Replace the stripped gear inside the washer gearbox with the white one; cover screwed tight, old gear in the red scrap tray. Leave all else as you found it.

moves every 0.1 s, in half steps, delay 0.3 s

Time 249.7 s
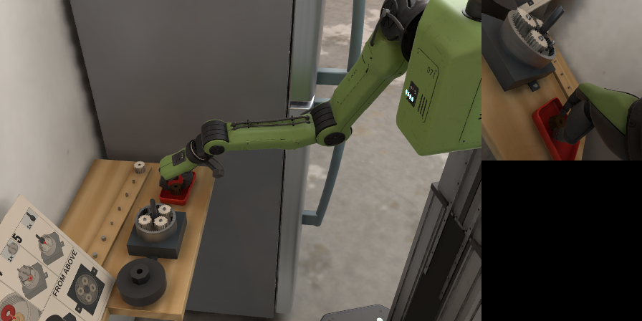C540 R455732496492595530402497482016t515525624i515569625m507545565r490542558e554682499

Rm500500506r500499505
R500492500m500500506r500499505
R498480501i500501500m500500505r500499504
R492458503503502501500r500499503
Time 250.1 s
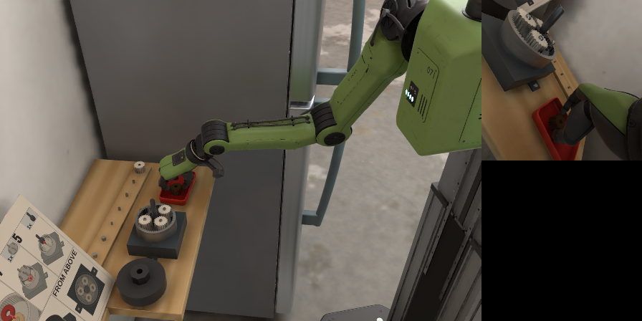C540 R455732496492595530402497482020t515523624i515571625m507544569r490541561e554682499

R482436510503504501500
R458434524504508502500t501498500i500501500r500500501
R425452547504510502500i500501500m500500501r500500501
R405474566503514501500
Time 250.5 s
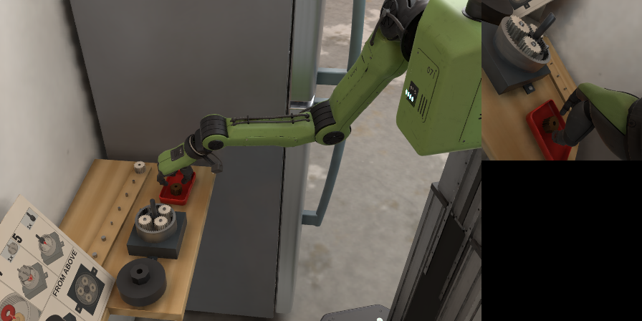C540 R452723498492595532401497484021t515522624i515572625m507544573r490540565e552681500

R401488576502516499500
R418500571500514500500
R437510560498510501500
R462520543498508501500
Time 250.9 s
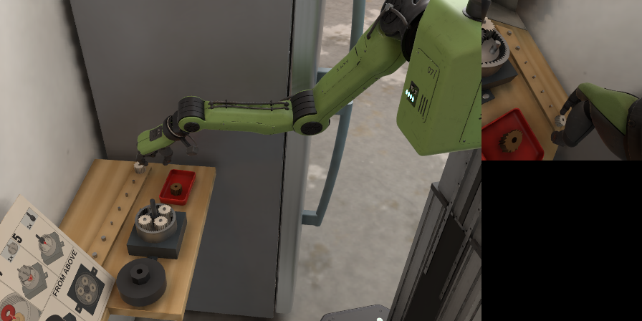C540 R433718510495594533400497493023t515520624i515573625m507544574r490540566e535672500

R482522523
R497518507500500500500
R501510502
hold
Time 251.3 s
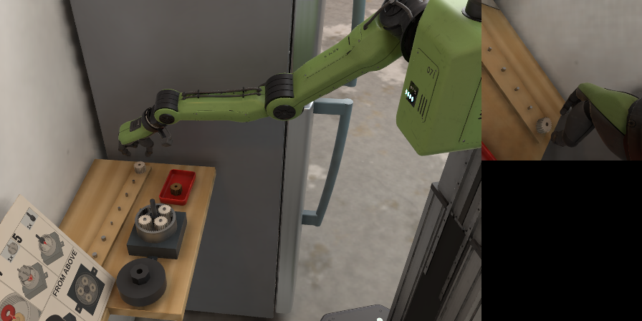C540 R426722518497595532400497498023t515520624i515573625m507544574r490540566e524662499

hold
hold
hold
hold
hold
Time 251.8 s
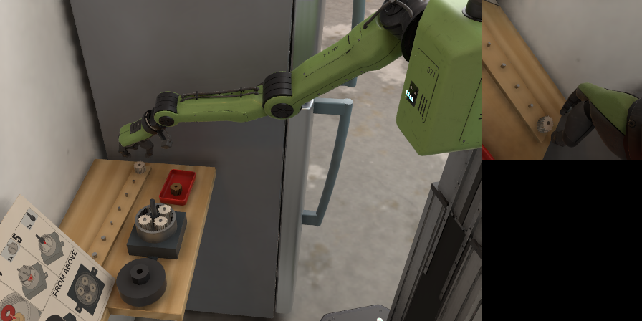C540 R426722518496594533400497498023t515520624i515573625m507544574r490540566e523662499

R499508496
R500520493497500499500
R500528493
R499530496498498501500
R499528498
R502522499
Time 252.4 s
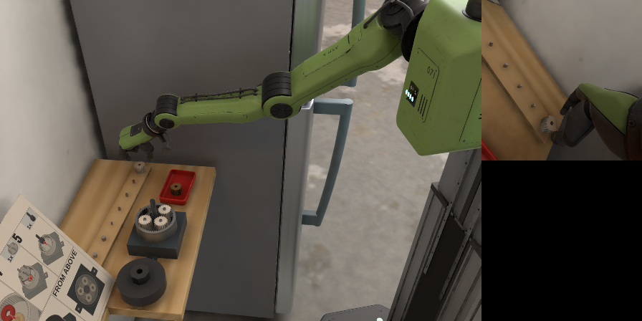C540 R426726517497595531400497498023t515520624i515573625m507544574r490540566e522661498

hold
R500502500500500500500
R500500500
hold
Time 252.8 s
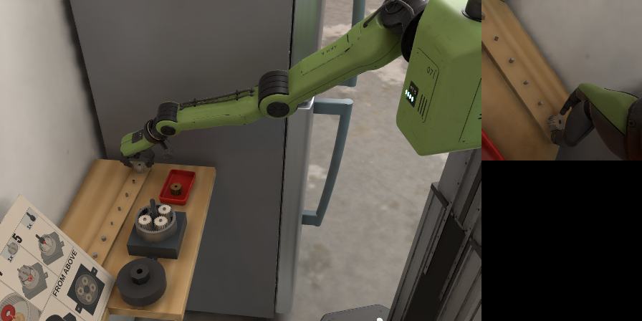C540 R426730517496595531400497496023t515520624i515573625m507544574r490540566e521660497

Rt500505500i500496500
Ri500495500
Rt500505500i500495500
Rt500504500i500495500
Rt500504500i500495500
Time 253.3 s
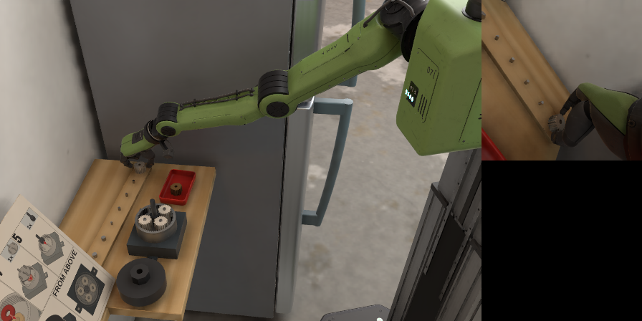C540 R426730517496595531400497496020t516522624i515571625m507544574r490540566e521659497

Rt500504500i500497500
Rt500504499i501495499m500500499
Rt500509497i501490497m500500497r500500497
R500498500t501514496i502486496
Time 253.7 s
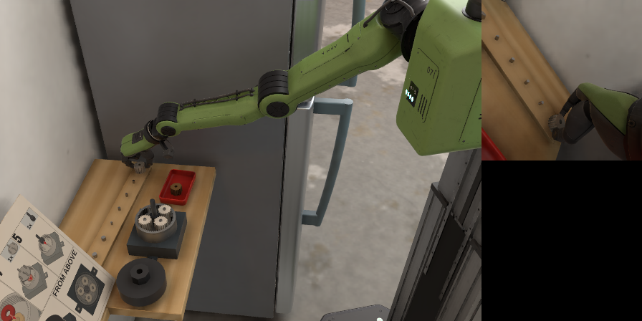C540 R426730517496595531400497496014t516526625i515567626m507544574r490540566e521659497

R500488500500502500500m500500497r500500497
R499472498t501515496i502486496m500500497r500500497
R500450493502502499500m500500497r500500497
R506430481503498501500m500500497r500500497
R515422451504492499500
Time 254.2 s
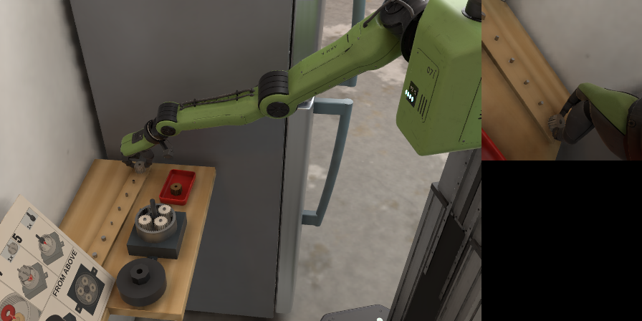C540 R426729517496595531400497497013t515527624i516566625m507544571r490540563e522661498

R524426422503484498500m500500497r500501497
R528434400503478498500
R531444391503474498500m500500497r500501498
R531450386501472497500
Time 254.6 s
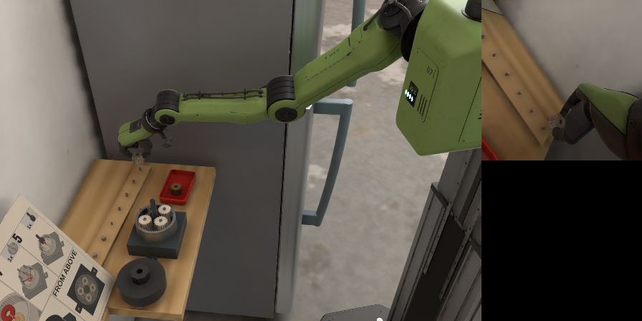C540 R428715510495594533400497494012t515528624i516566625m507544567r490540560e528667498

R531452386499472498500m500501498r500501499
R531452386499472498500
R531456386497472499500
R530472392494474499500r499501499
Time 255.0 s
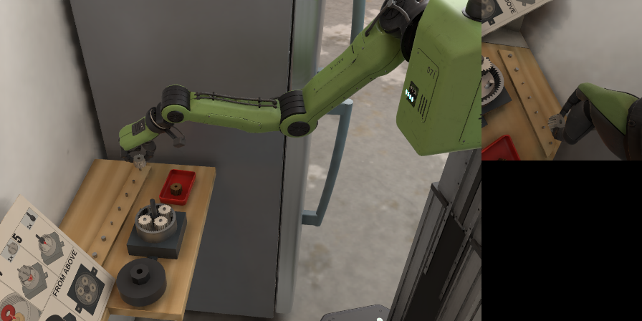C540 R436702486489594533404498474012t515528624i515566625m507544564r490542557e533673490

R528496403494478499500
R519526436496484498500
R508548470497492499500
R502546492
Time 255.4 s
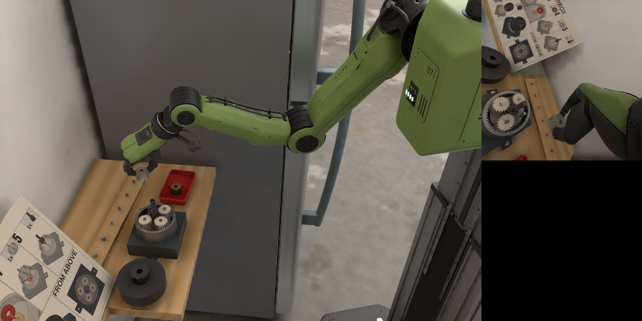C540 R441696467484595528409498458013t515528624i515566625m507545563r490543556e537676479

R501530497
R499514498
hold
hold
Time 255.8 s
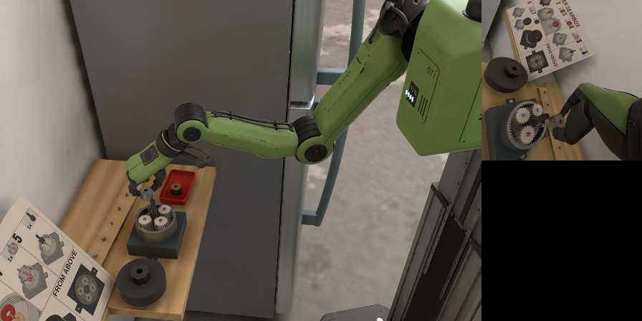C540 R443704462483595526411497454013t515528624i515566625m507545563r489543556e540677477

hold
hold
hold
hold
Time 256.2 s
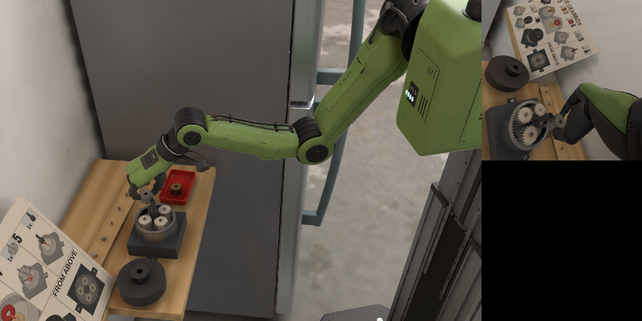C540 R443705461483595526411497454013t515528624i515566625m507545563r489543556e540678477

R502510499
R503522498
R504526499
R502522499
R500518500
R499516498
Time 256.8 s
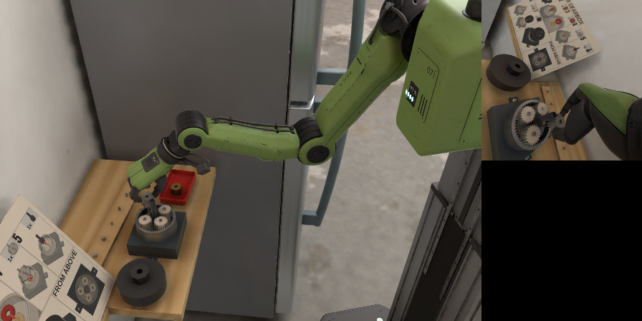C540 R444709461483595526412497454013t515528624i515566625m507545563r489543556e541678477

hold
hold
hold
R502510499
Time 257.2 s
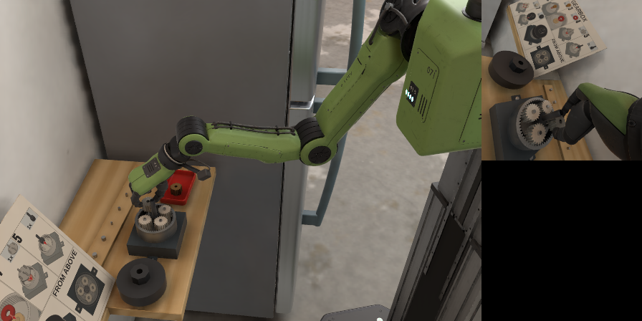C540 R443711461483595526412497453013t515528624i515566625m507545563r489543556e541679477

R502522499
R500528500500498500500
R500524500
R502514499
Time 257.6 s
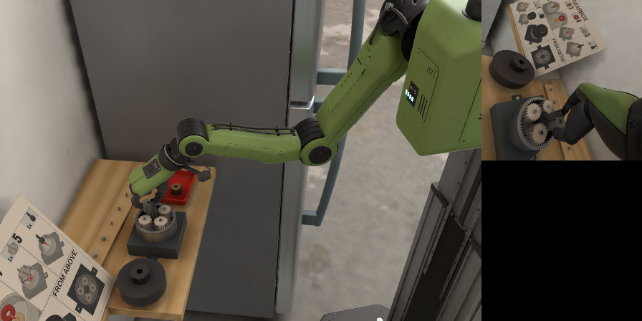C540 R443713461483595526412497453013t515528624i515566625m507545563r489543556e542679477

R502506499500500500500
hold
Rt503514497m500500499
Rt502510498i501489497
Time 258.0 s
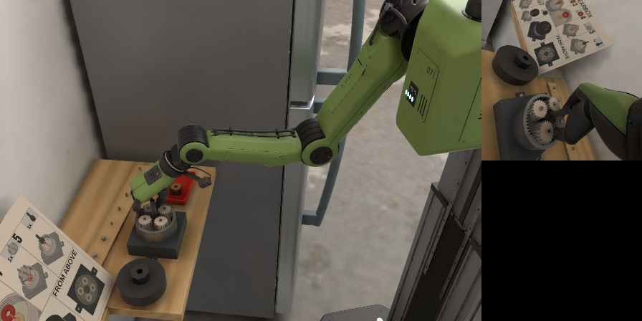C540 R443717461483595526412497453013t515528624i515566625m507545563r489543556e542679477

Rt500504499i500496499m499500500
Rt499499500i500501500m500500501
Rt499498500i500502500
Rt500497500i501503500
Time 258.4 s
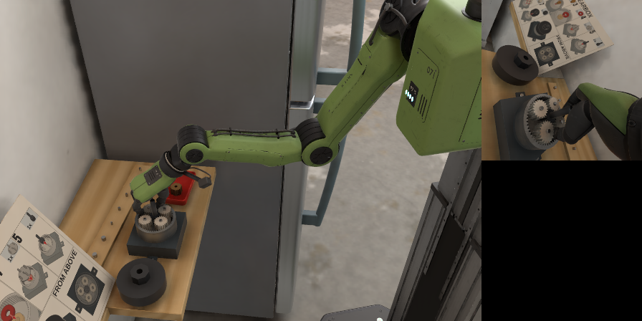C540 R443717461483595526412497453013t516527624i515566625m507545563r489543556e542679477

Rt500497500i500503500
hold
Ri500501500
R500498500
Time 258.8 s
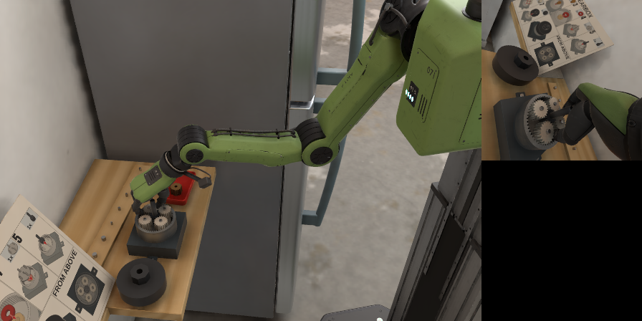C540 R444717461483595526412497453018t515524624i515569625m507545564r489543556e542679477

R500488500
R501472502
R501446502m500500501r500499502
R499424498i500501500m500499505r500499505
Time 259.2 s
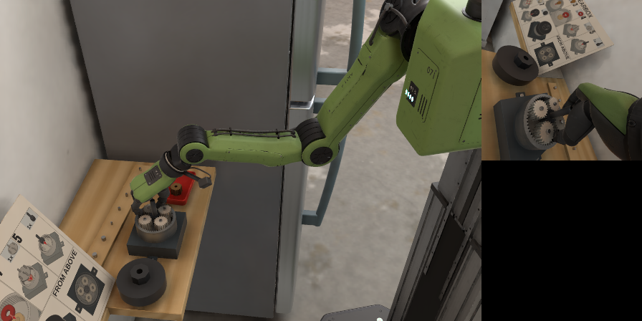C540 R443715461483595526412497453020t515523624i515570625m507545564r489543556e542679477

R497408482496502498500m500498507r501497506
R498408462489504495500t501496500i500504500m499499507r501498507
R496444427480506492500t501489500i500510500m499500505
R494486400473506489500t500490500m500501504r500500503
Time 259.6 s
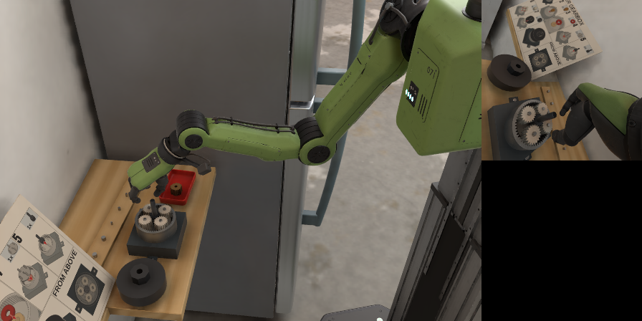C540 R444702460483595525412497453019t515523624i515571625m507544568r489541560e539677476

R492524386469506487500r500500502
R491540389472508488500m500500501
R495554401476506490500
R497558412480506492500
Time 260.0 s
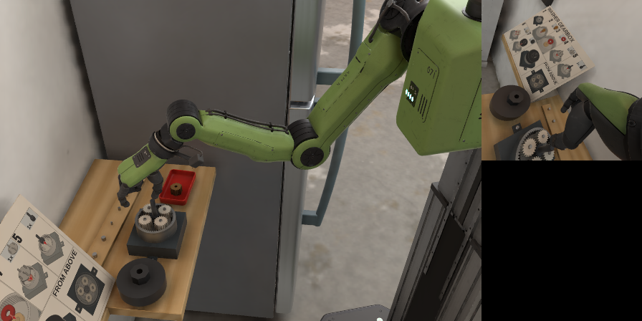C540 R443697441491599509409496458034t515513624i515580625m506544574r490540565e535673465

R498558431485504493500
R499550450489504495500
R501538473
R502528489
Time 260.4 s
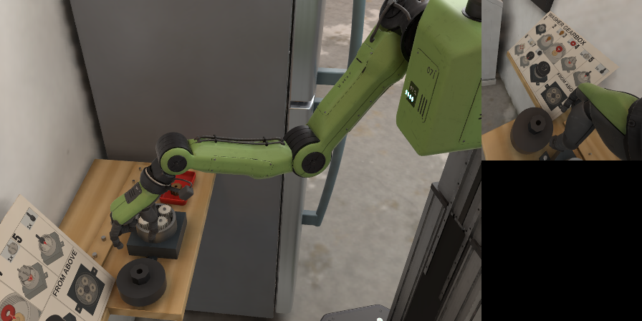C540 R443708423499600495407497462035t515512624i515581625m506544574r490540566e534670457

R501514497
hold
hold
hold
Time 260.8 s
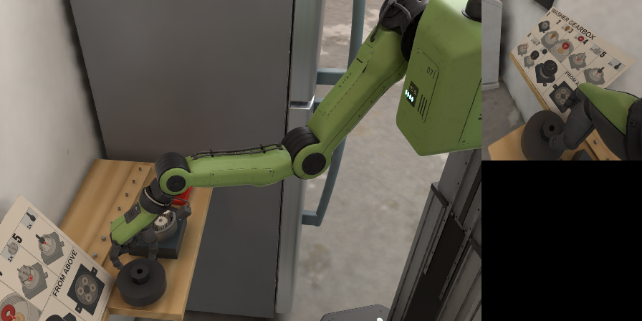C540 R443714419500600493407497463035t515512624i515581625m506544574r490540566e534669456

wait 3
R504510499
R506522498t500504500i500496500
R506534498499502498500t500505500
R502538499t500503500i500497500
R501534502t500505500i500496500
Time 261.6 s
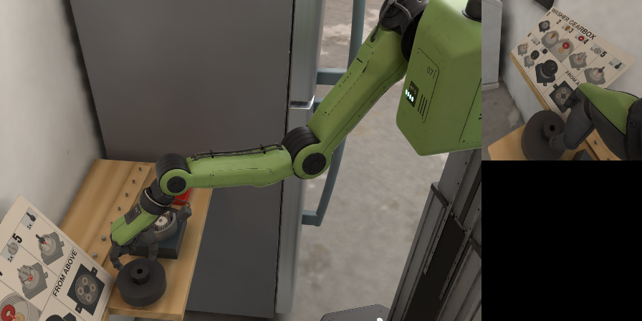C540 R443716419500600493407497463035t515512624i515581625m506544574r490540566e535670456

R500522500t500501500i499500500
R500510500t500499500i500501500
Rt500498500
hold
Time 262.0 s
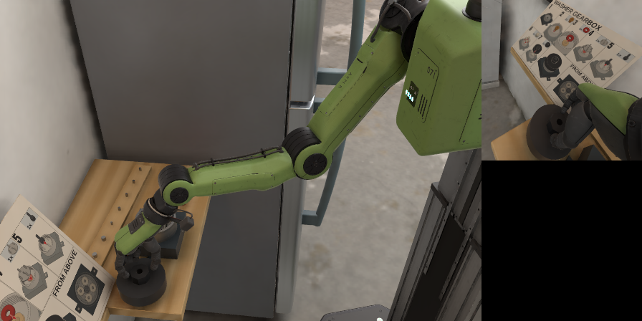C540 R444722419500600493407498464027t515518624i515576625m506544574r490540566e535670456

hold
Rt500504500i500496500
Rt500505500i500495500
Rt500505500i500495500
Rt500505500i500495500
Rt500504500i500495500
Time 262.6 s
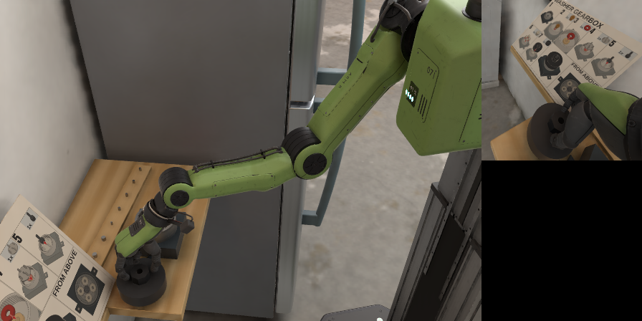C540 R444723419500600493407497464027t515518624i515576625m506544574r490540566e534670456

Rt500501500i500498500
Rt501507498i501493498m500500499r500500499
R500502500500500500500t501513497i501486497m500500497r500500497
R500500500t501517496i502483496
R500488500m500500497r500500497
R500472500t501518496i502483496m500500497r500500497
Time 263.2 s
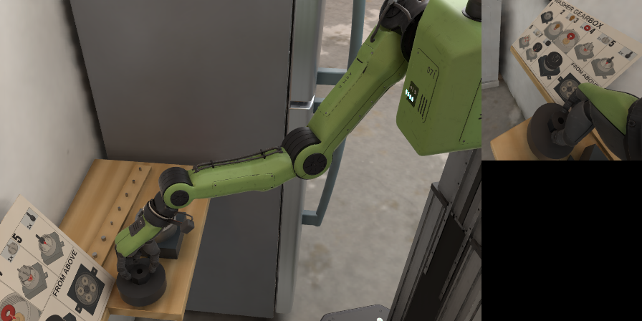C540 R444723419500600493407498464021t515522624i516572625m506543573r490540565e534670456

R500450500500498500500m500500497
R501434502500498500500m500500497r500500497
R501416502
R501402509497502499500t502517496m500500497r500501497
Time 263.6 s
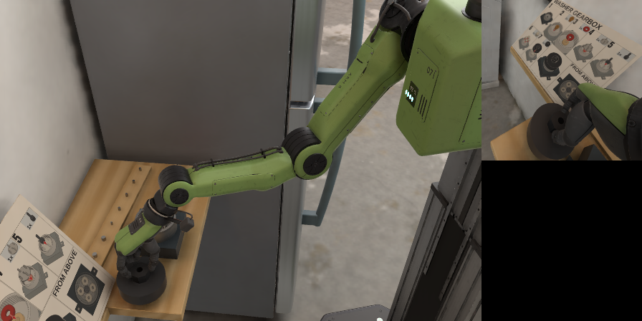C540 R444720419500600493407498464020t515523624i516571625m506544569r490540561e535670456

R503398532497510499500
R506404561498518497500m500500497r500501498
R512432591501526497500
R513460610501532497500m500501498r500501499
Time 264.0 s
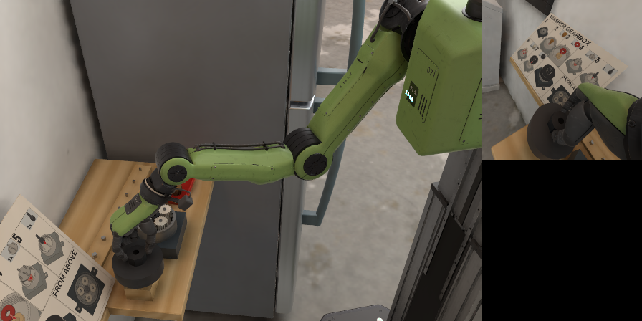C540 R444702420500600491407497465020t515523624i515571625m506544566r490541558e534670456

R515484616502534499500
R511492611503532501500
R510508588504524502500r499501499
R507520563503516501500
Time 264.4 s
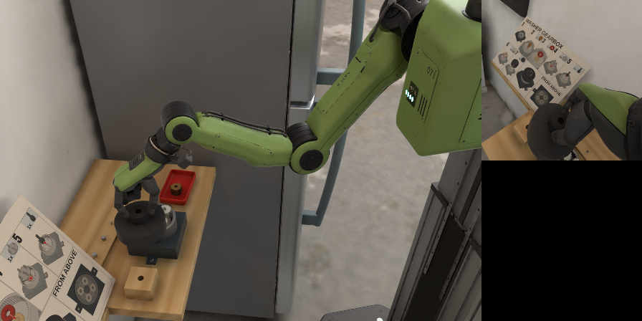C540 R446689442499600491401498486020t515523624i515571625m506544563r490542556e534673467

R505526535503510501500
R501522516
R499512503
R500504500
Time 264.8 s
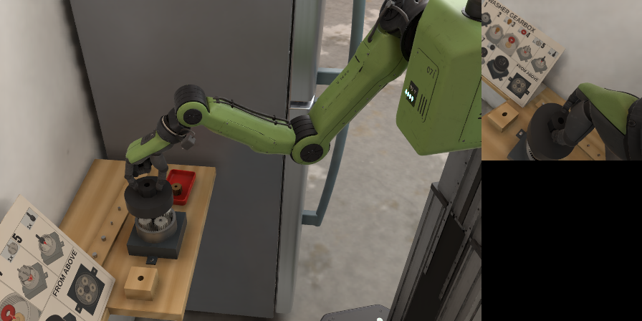C540 R447692456497600493400497499020t515523624i515571625m506545563r489543556e537676476

hold
hold
hold
R500498500
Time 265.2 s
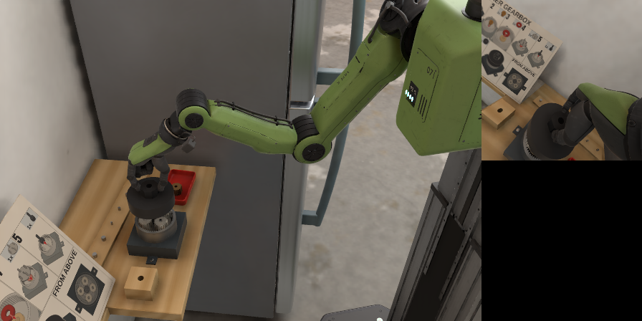C540 R447694456497600493400497499020t515523624i515571625m506545563r489543556e538676476

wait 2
R502510499500500500500
R502520499
R503524498
R501520497
R501518497
